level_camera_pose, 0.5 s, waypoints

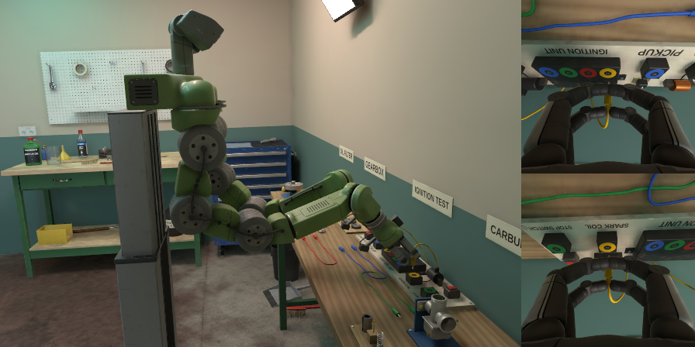R 418 500 1147, 64 77 5, -8 0 100, 0, tips 18 -4 130, 18 5 131, -18 9 131, -18 -9 131. L 403 499 1340, 64 77 5, -7 0 100, 0, tips 18 4 131, 18 -5 132, -18 -9 131, -18 9 131. Base. Camera 585, -1 20 98, 100 3 0
R605625537564577505492500600000t500500500i500500500m500500500r500500500 L601625585564577505493500600000t500500500i500500500m500500500r500500500 B500500500

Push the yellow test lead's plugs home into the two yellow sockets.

R605629536564577503492503600000t500524477i500464462m500465465r500535465 L601629585565576505492500600000t500475475i500537460m500535465r500465465
